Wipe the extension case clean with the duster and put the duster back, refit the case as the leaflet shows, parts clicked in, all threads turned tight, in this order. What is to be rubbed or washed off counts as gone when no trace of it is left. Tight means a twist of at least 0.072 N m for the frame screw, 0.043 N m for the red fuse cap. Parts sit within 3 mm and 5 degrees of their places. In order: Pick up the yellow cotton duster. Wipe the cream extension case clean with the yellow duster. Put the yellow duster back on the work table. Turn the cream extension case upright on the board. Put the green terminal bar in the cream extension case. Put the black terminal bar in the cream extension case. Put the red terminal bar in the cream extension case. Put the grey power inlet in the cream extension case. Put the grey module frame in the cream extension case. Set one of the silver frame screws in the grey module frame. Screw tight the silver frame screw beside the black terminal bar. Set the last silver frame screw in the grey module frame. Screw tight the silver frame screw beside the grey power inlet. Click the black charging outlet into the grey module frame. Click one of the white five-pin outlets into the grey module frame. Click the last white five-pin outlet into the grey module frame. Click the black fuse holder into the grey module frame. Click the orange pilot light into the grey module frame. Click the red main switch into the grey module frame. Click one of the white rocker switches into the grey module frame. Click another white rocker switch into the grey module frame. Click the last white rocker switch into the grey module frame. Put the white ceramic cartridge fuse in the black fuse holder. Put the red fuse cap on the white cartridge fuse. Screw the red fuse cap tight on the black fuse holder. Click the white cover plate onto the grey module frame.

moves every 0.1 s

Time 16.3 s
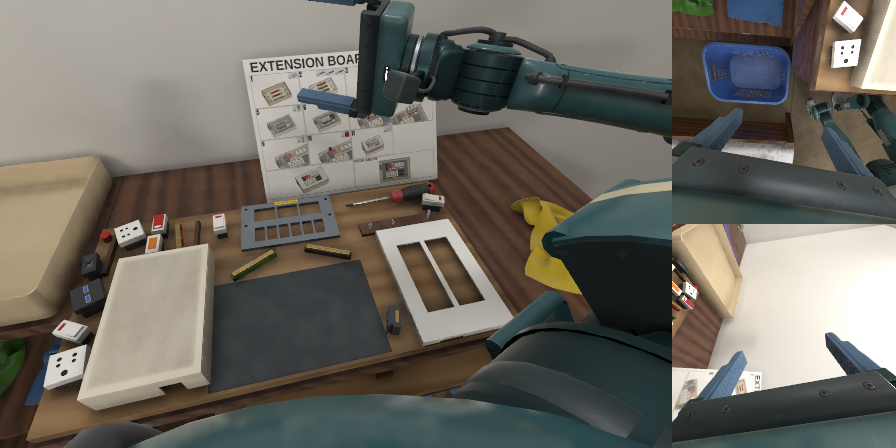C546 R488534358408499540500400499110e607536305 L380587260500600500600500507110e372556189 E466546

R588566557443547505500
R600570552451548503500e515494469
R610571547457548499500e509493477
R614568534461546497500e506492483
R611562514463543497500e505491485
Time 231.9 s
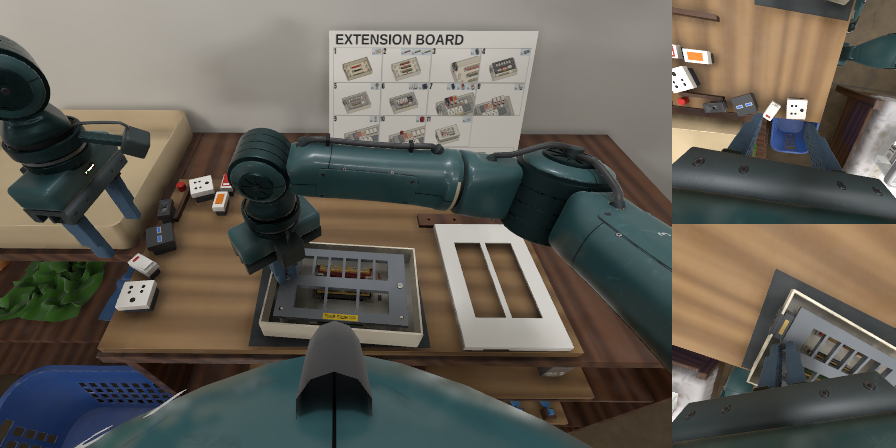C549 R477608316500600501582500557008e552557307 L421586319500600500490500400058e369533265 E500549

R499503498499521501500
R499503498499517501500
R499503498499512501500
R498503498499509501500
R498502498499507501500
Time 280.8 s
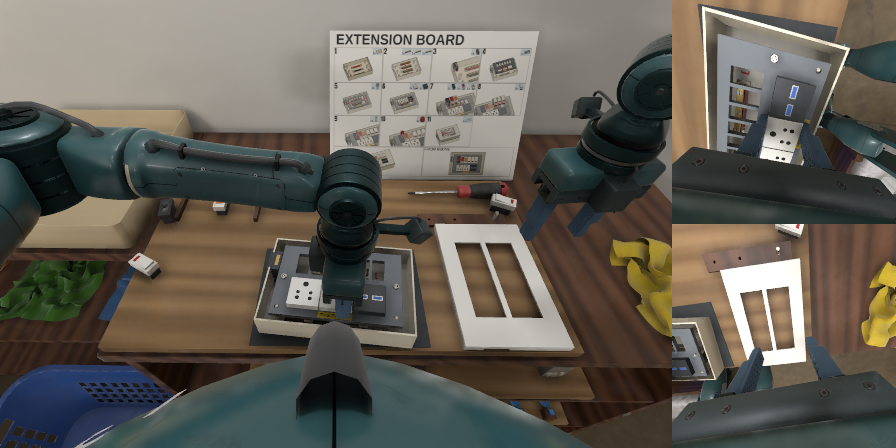C549 R571586320500600500599500511060e623542268 L499608307500600501490501400044e425546308 E500549

L500498500
hold
hold
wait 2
L500500500
L500501500501500500510
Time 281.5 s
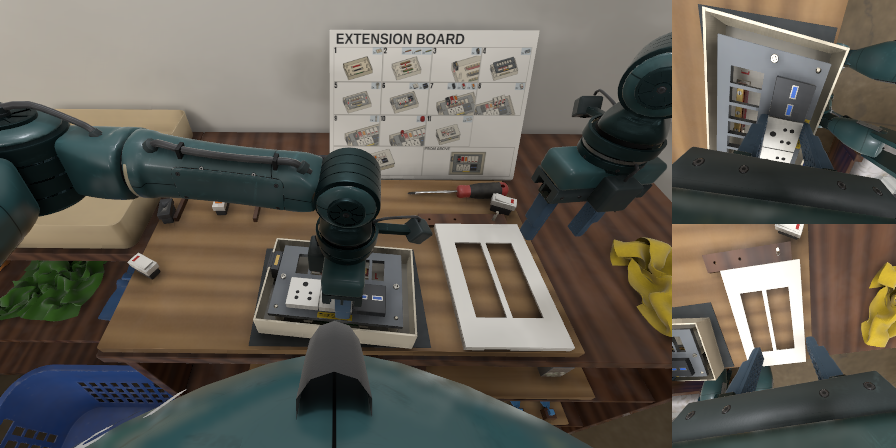C549 R571586320500600500599500510060e623542267 L499608307500600501490501400044e425546307 E500549

L500501500500501500507
hold
hold
L500499500
L500491500
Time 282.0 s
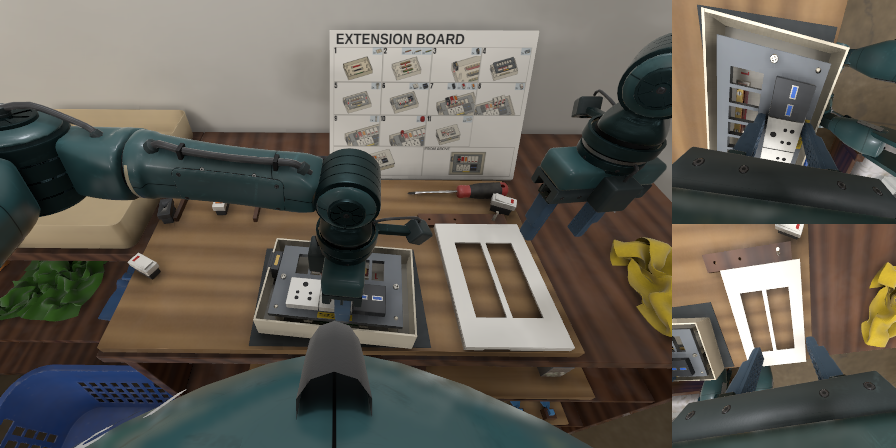C549 R571586320500600500599500510060e623542267 L499608307500600501490501401051e425546307 E500549

L497483502501499500508
L485479509500498500500
L471481517500497500500
L459489525500496500500
L454497528500495500500
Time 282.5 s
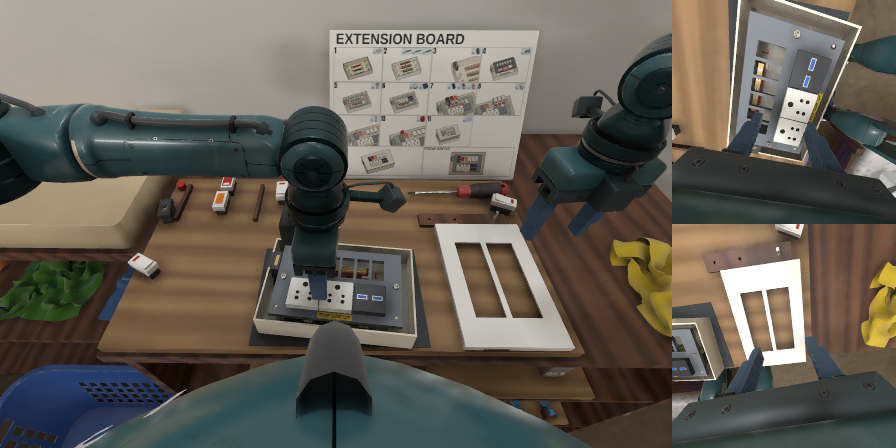C549 R571586320500600500599500510060e623542267 L489599313500600502494502400059e414541305 E500549

L452500530499495500500
L452500530499495500500e462495482
L452500530500495500500e467495482
L451500530500495500500e471497482
L451501530500495500500e475497483
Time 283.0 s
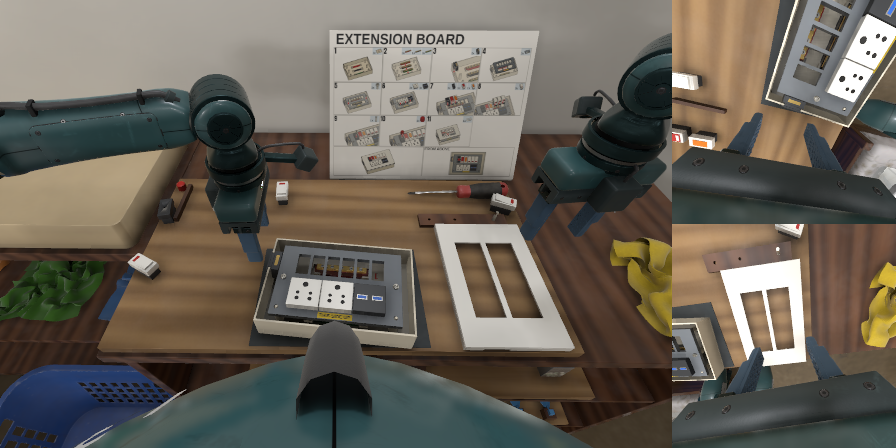C549 R571586320500600500599500510060e623542267 L463599329501600501503501400059e396540296 E500549

L452501530500495500500
L452500530500495500500
L452500530500495501500
L451501530500494501500
L452500530500494500500
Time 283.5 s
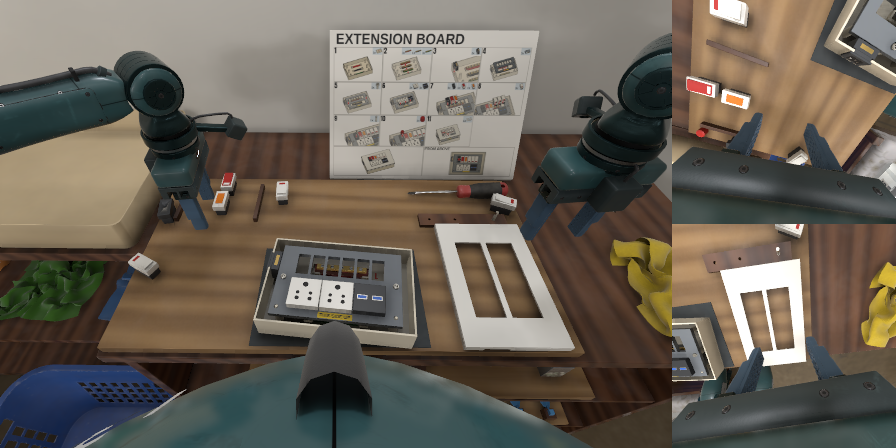C549 R571586320500600500599500510060e623542267 L438599344500600500512500401059e387539289 E500549

L452500531500495500500
L453501530501495500500
L459508526501496500500e501500501
L467515521500497500500
L481519513500498501500
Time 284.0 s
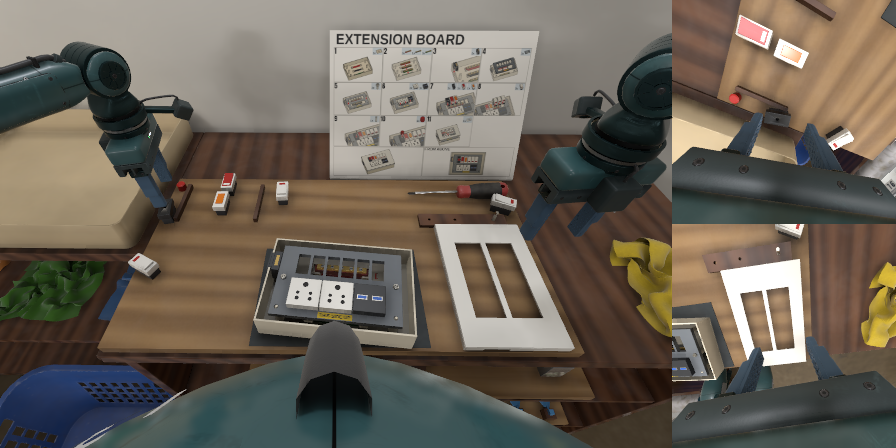C549 R571586320500600500599500510060e623542267 L415602358501600500520500402059e387540289 E500549

L492518505
L499511501
hold
hold
hold
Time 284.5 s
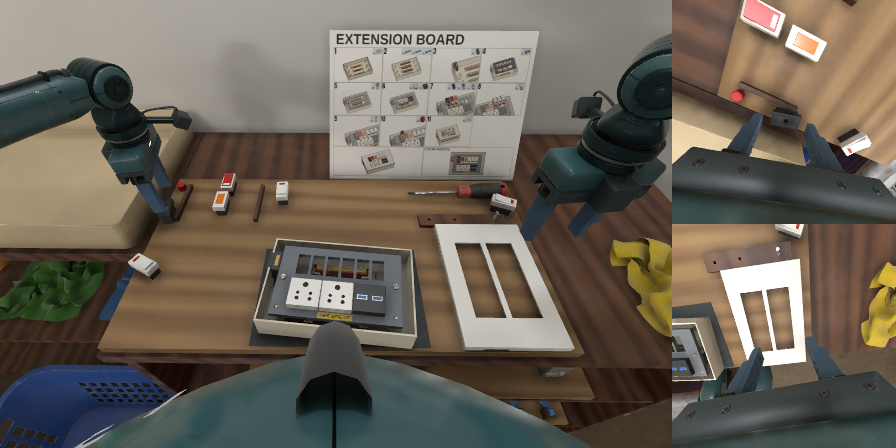C549 R571586320500600500599500510060e623542267 L413607359500600500521500402059e388542289 E500549

hold
L499508498
L499515496
L499518496
L499515499
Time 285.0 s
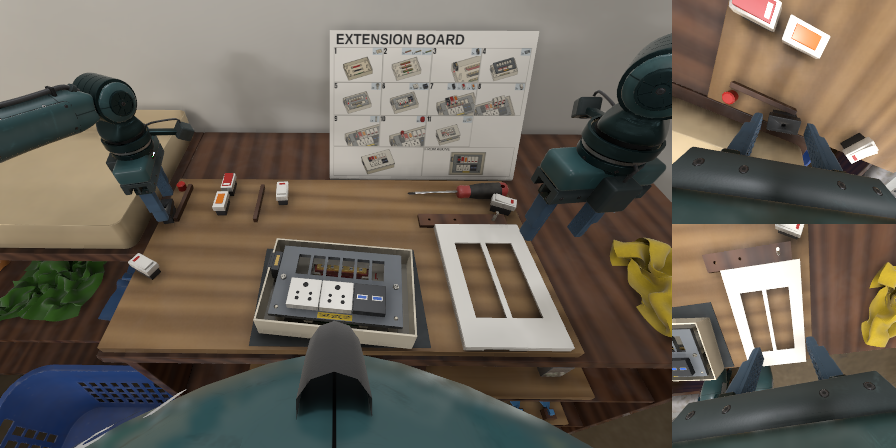C549 R571586320500600500599500510060e623542267 L413613358500600500521500402059e387544289 E500549

L500509500
L500503500
hold
L500500500500500499460
L500500500500500499460
L500500500500500500460
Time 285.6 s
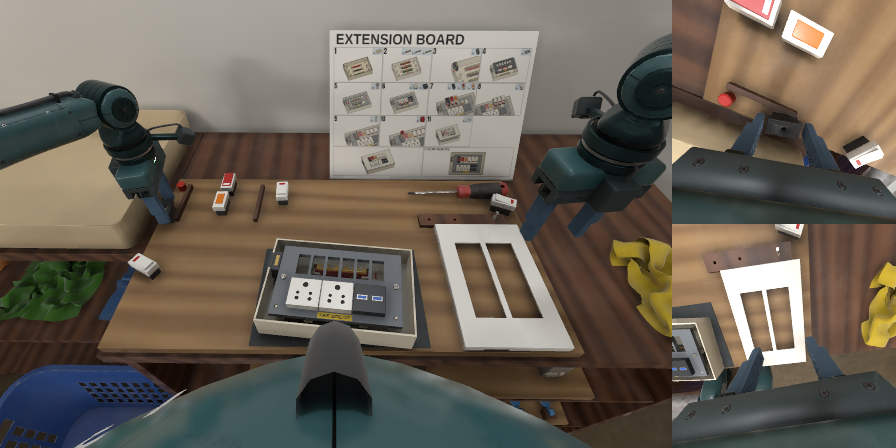C549 R571586320500600500599500510060e623542267 L413614358501600500521500402049e387546289 E500549

L500500500500500500460
L500500500500500500490
L500500500500500500490
L500500500500500500490
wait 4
L500491500
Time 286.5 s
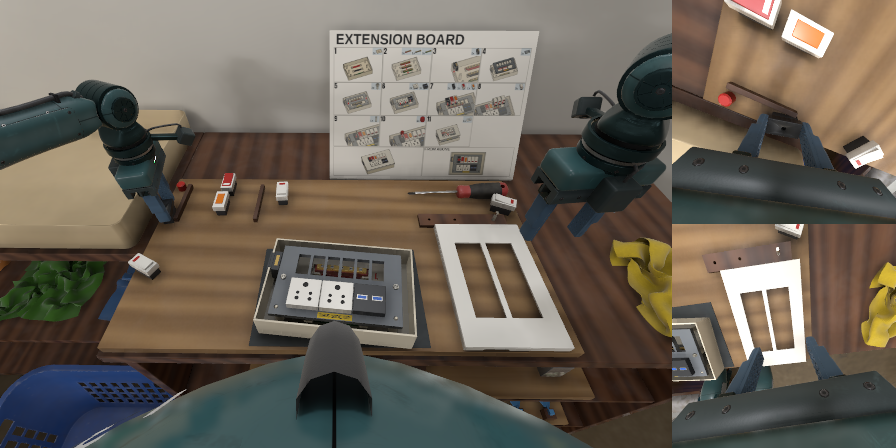C549 R571586320500600500599500510060e623542267 L413614358501600500521500402044e387546289 E500549

L500480500
L500466500
L503458498e496480499
L516461492500502500500
L531471484499504501500
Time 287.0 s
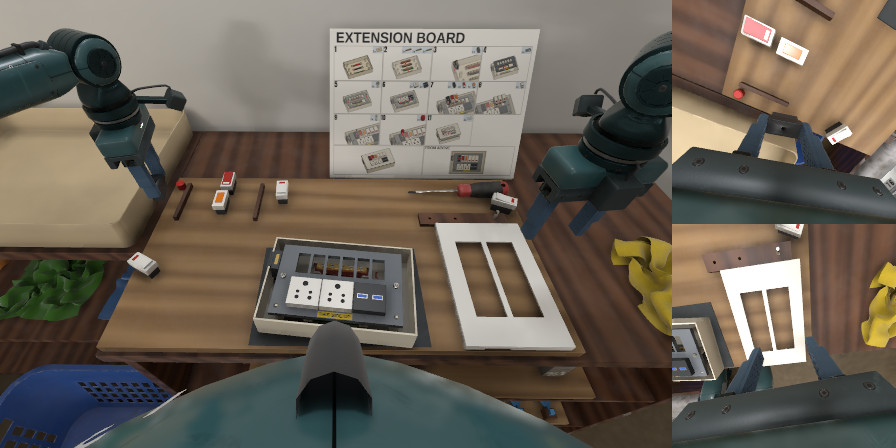C549 R571585320500600500599500510060e623541267 L417596356501600501519500402044e385538288 E500549

L543484478499506501500
L548494475500506500500
L551500474500506499500
L551501474499506499500
L550501474499507500500e515498513
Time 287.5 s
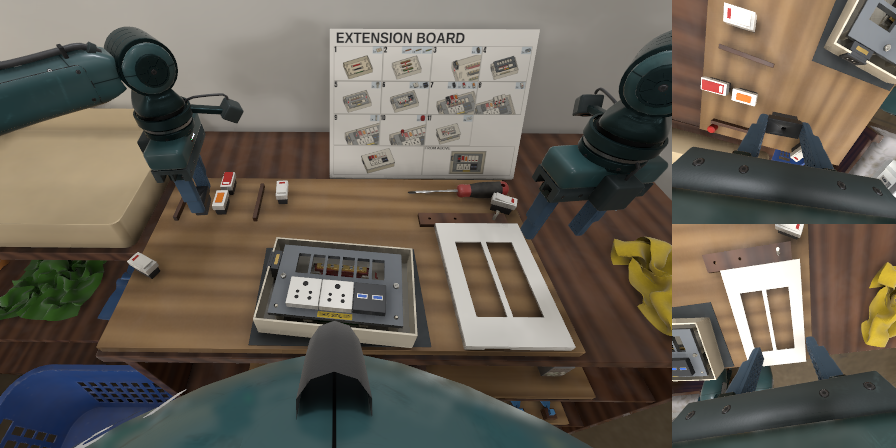C549 R571585320500600500599500510060e623542267 L443593343500600500508500400044e388537290 E500549

L550500474500507500500
L550500474500506500500
L550501474499506499500
L550500475499506500500
L550500475500506500500e530498518
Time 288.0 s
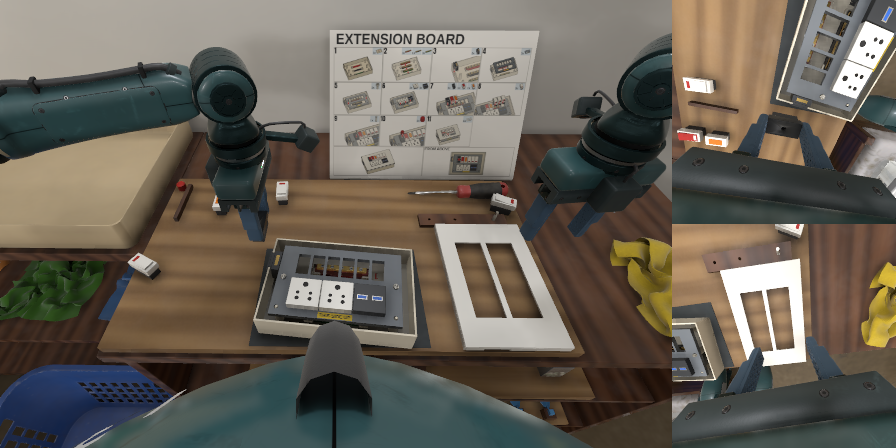C549 R571586320500600500599500510060e623542267 L469594330500600500497500400044e399538298 E500549

L546501477500506500500
L539502480500505499500
L526507487500503499500
L513512493500502500500
L504510498
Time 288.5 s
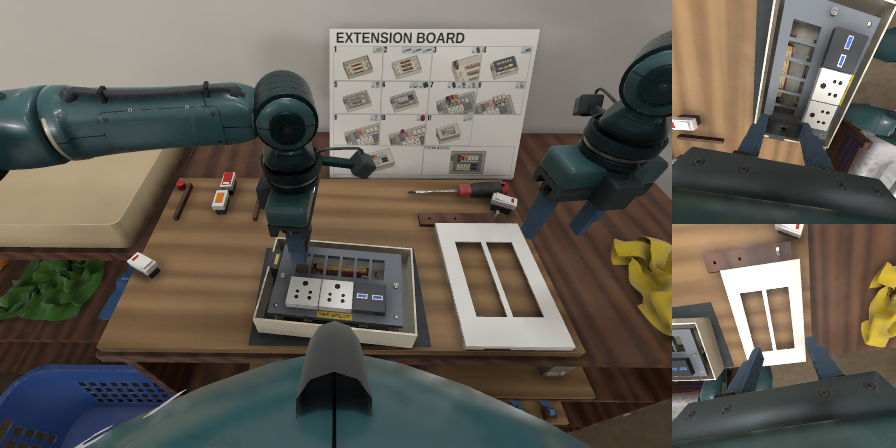C549 R571585320500600500599500510060e623541267 L483597323500600500490500400044e411538304 E500549

hold
hold
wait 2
L499501500500500499500
L499503500501500499500
L499505499
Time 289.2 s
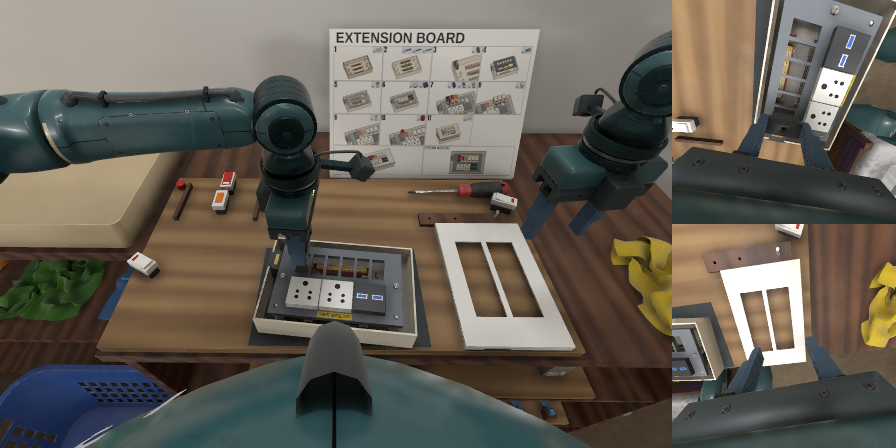C549 R571585320500600500599500511060e623541267 L483598323501600500490501400044e410539304 E500549

L499506499
L500506500
L500506500
L500506500
L500506500
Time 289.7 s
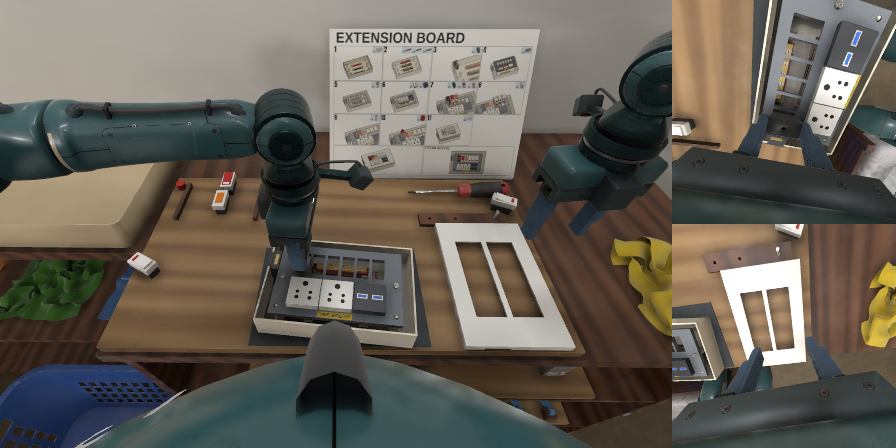C549 R571585320500600500599500510060e623541267 L483601323501600501490501400044e410541304 E500549

L500506501
L500506500
L500506500
L500507500
L500507500
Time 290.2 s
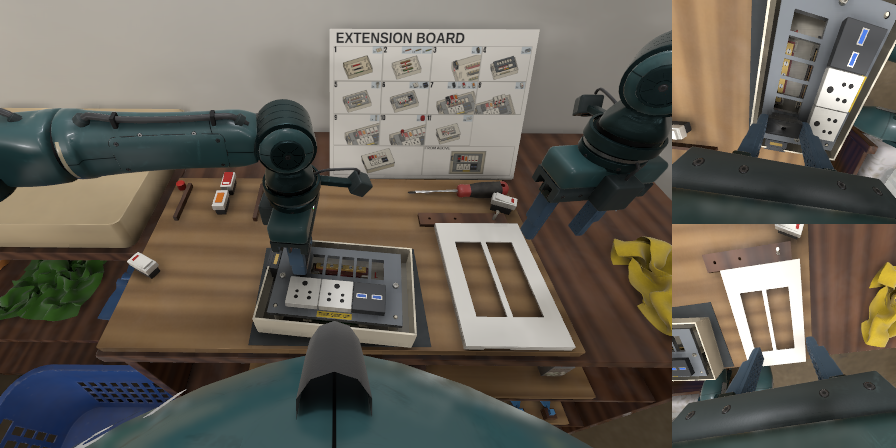C549 R571585320500600500599500510060e623541267 L483604323501600501490501400044e410543304 E500549

L500506500
L500500500
hold
hold
hold
hold
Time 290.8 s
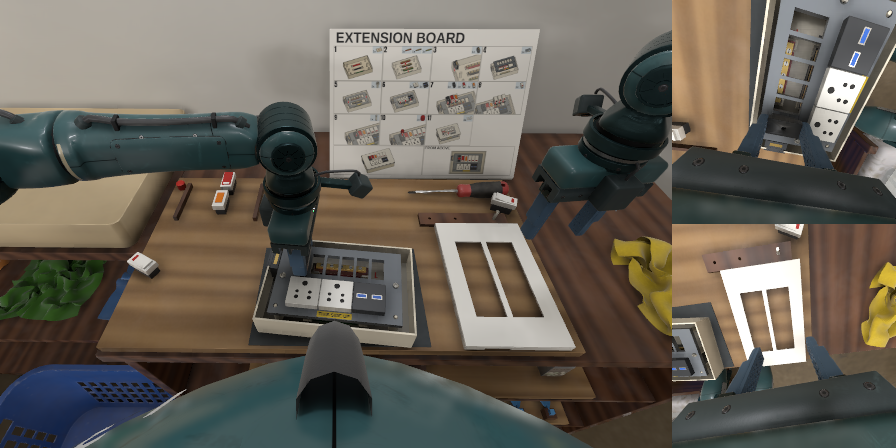C549 R571585320500600500599500510060e623542267 L483604323501600501490501400044e410543304 E500549

hold
L500503500500500499500
L500506500
L500509500
L500511500500500500500
L500513500
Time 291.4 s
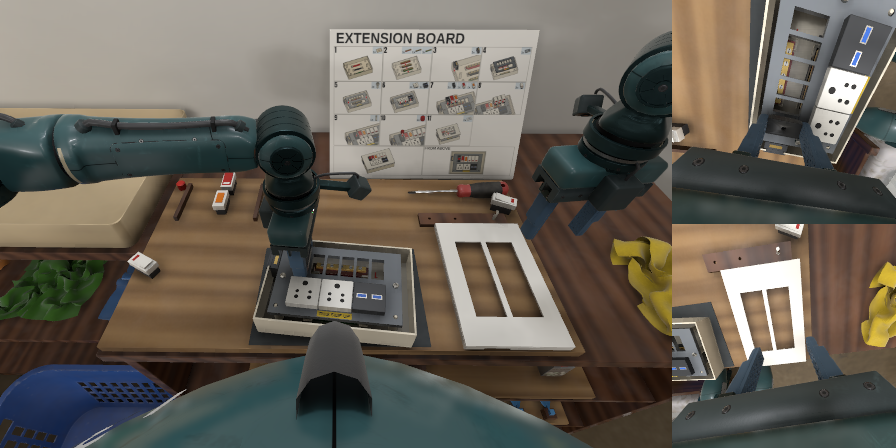C549 R571585320500600500599500510060e623542268 L483606323502600501490501401044e410544304 E500549

L500514500
hold
hold
L500503500
L500498500
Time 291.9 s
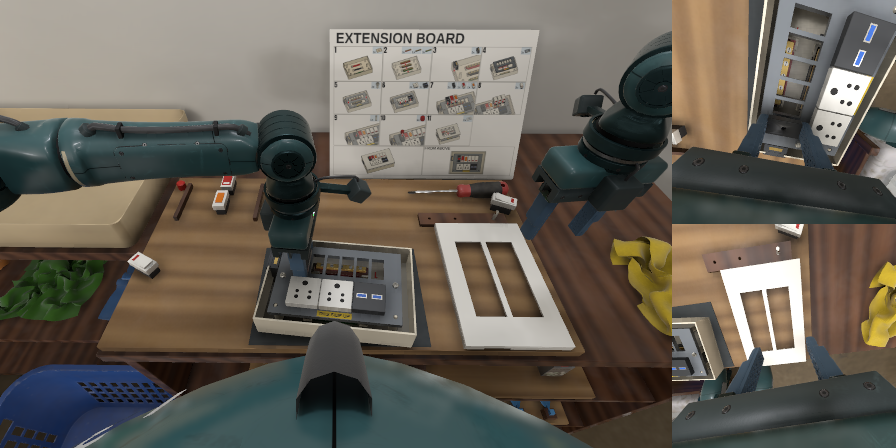C549 R571585320500600500599500510060e623542268 L483607323502600501490501401044e410544304 E500549

L500496500
hold
hold
hold
hold
L500500500
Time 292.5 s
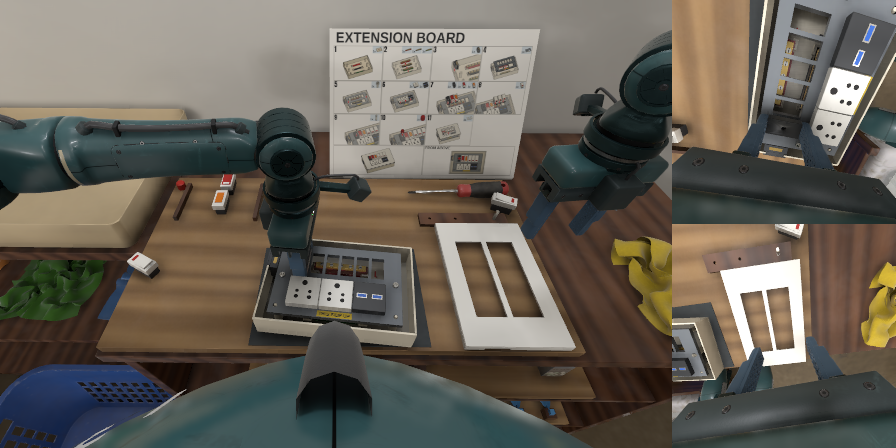C549 R571585320500600500599500510060e623541267 L483606323502600501490501401044e410544303 E500549

L500501501500500500510
L500501501500500500503
L500499500
L499491500
L497483502500498500490
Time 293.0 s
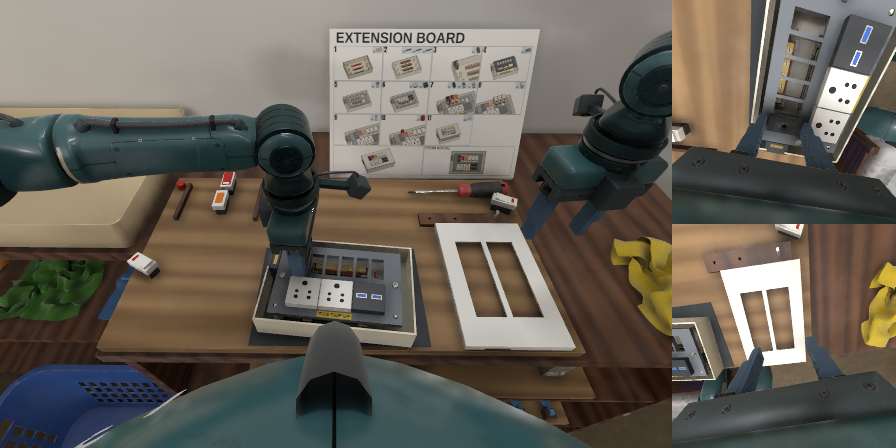C549 R571585320500600500599500510060e623541267 L483604323502600501490501401043e410544303 E500549

L491480508500491500500
L484484515500482500500
L477491521500474500500
L474497524499470500500
L472500525499469501500e488497494
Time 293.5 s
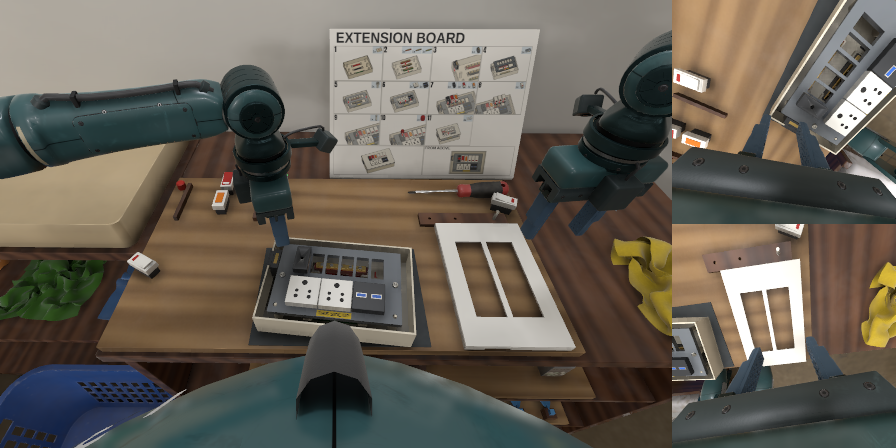C549 R571585320500600500599500511060e623542267 L473598332502600501529500404037e404541301 E500549

L471501525499468501500e488495494
L472500526500468500500
L472500526500469500500
L472500526500469500500
L471500526500469501500
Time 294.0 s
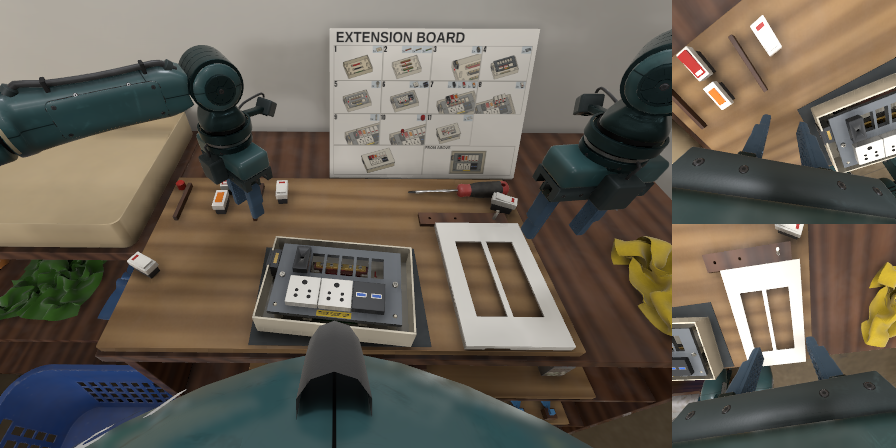C549 R571585320500600500599500510060e623541267 L457598346501600501576500436037e399540298 E500549

L472500526500469501500
L472500525500468500500
L472501525500468500500
L472501525500469500500
L476507522499473500500e504499503
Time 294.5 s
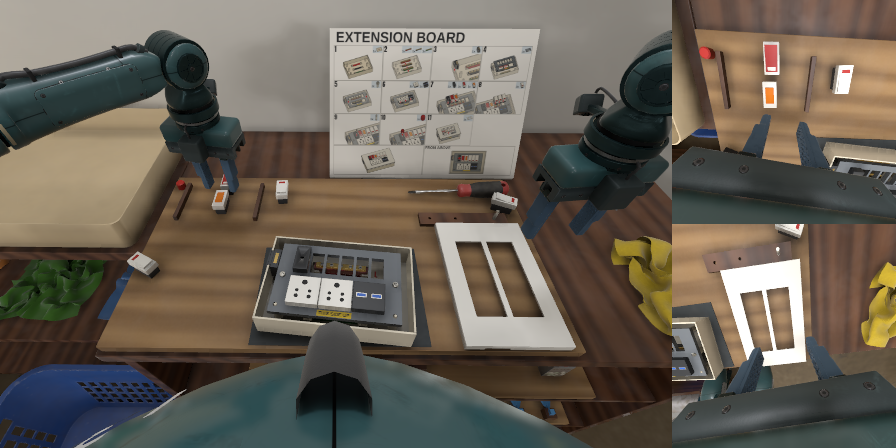C549 R571585320500600500599500510060e623541267 L443598359501600500599500487037e398541298 E500549

L481513517499478500500e504502502
L489517511500487501500
L496517505
L499512501
hold
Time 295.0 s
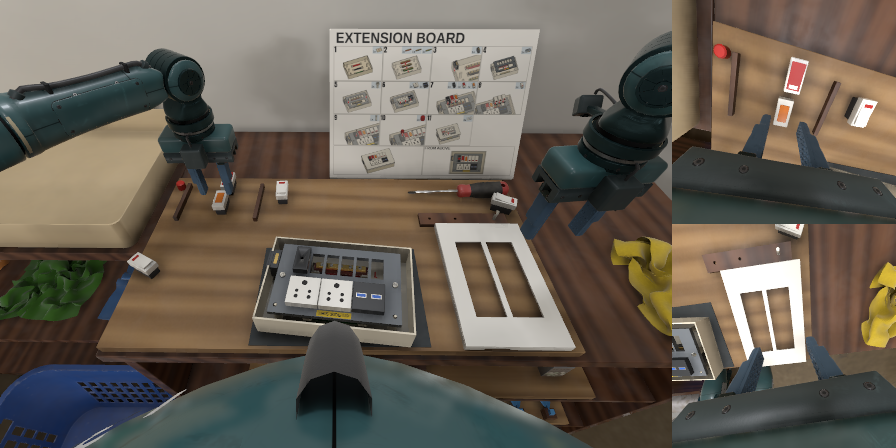C549 R571585320500600500599500511060e623542267 L438606362500600500600500503037e400543298 E500549

hold
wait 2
L499506499
L498511499
L498515498500499499500
L499515499
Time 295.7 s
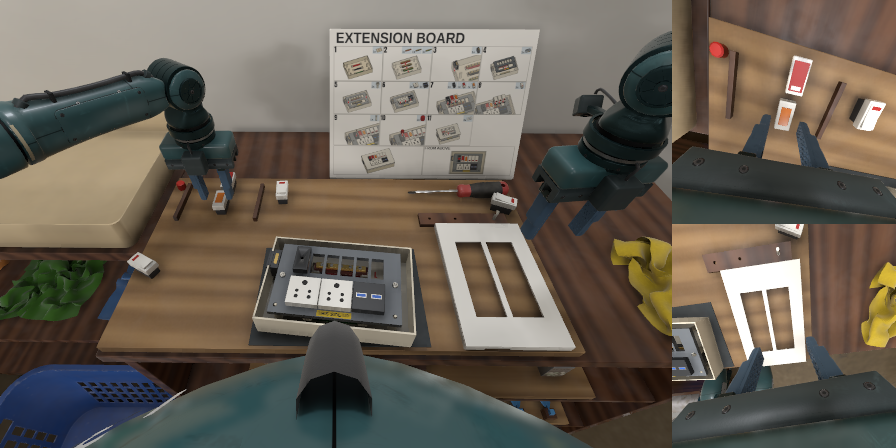C549 R571585320500600500599500510060e623541267 L438609362500600500600500503037e400545298 E500549

L500513499
L500511500
L500506500
hold
hold
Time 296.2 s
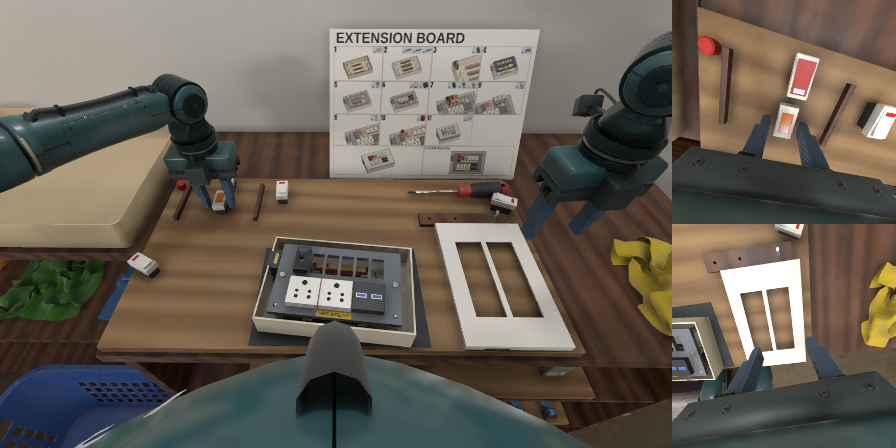C549 R571585320500600500599500510060e623542267 L438614362501600500600499503037e400547298 E500549

L500500500500500500463
hold
hold
hold
hold
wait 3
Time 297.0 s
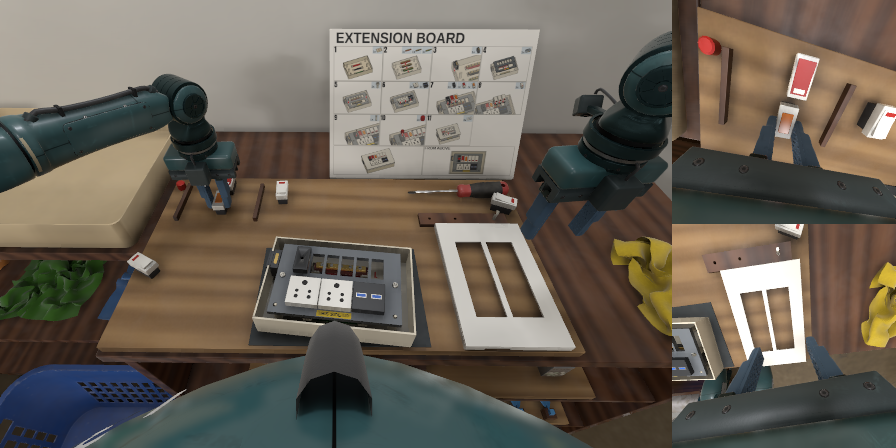C549 R571585320500600500599500510060e623542267 L438614362501600500600499503022e400547298 E500549

L500490500
L500479500
L500464500
L503457497e496480500
L516461487500501500500e497479501
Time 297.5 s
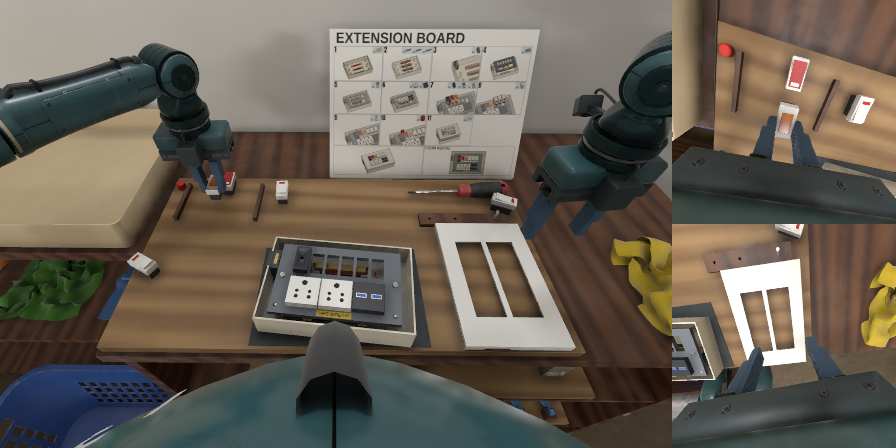C549 R571585320500600500599500510060e623541267 L438601361501600500600499503022e399542298 E500549

L531473476500503501500
L541487468500503501500
L545495466500503500500
L546501464499503500500
L547501465499503500500
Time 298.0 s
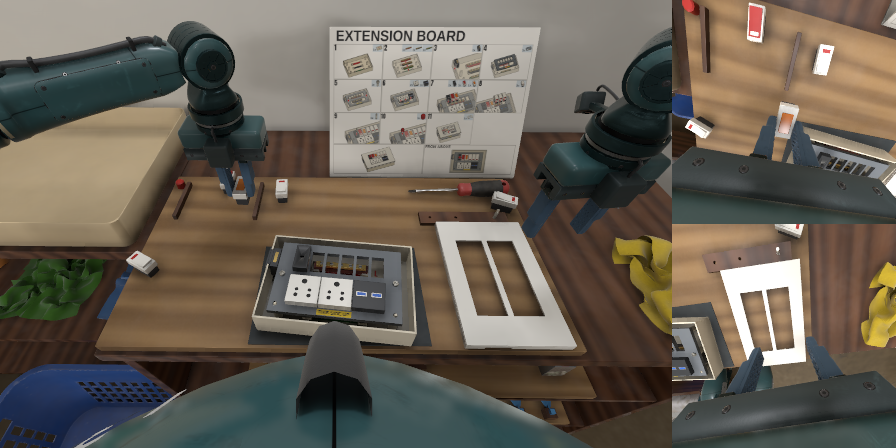C549 R571584320500600500599500510060e623541268 L459593346500600501600500498022e400537299 E500549

L547500465499503500500
L546499465499504499500
L546500464500504499500e525500511
L546500465500503500500e527499511
L543501467500503500500e530499511
